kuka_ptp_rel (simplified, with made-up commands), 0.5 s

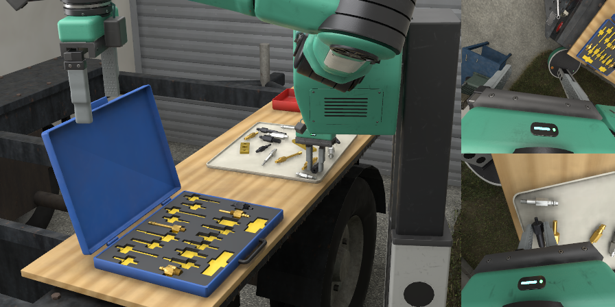R joints 41 97 -119 124 -155 28 172, 123 -480 24, 0 5 -100, 96 -29 -1, 23. L joints 24 111 -7 107 114 -101 13, 389 559 550, 0 0 -100, 0 -100 0, 110. Torso joints 862. Base. Camera 64 1437 827, 15 -92 -37, -99 -15 -4

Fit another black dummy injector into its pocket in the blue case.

R: PTP_REL {A1 -0.61, A2 3.32, A3 2.48, A4 3.29, A5 3.15, A6 1.49, A7 -5.04}
R: GRIP(0.3)
L: PTP_REL {A1 0.20, A2 -0.02, A3 -0.18, A4 0.01, A5 -0.02, A6 -0.01, A7 -0.04}
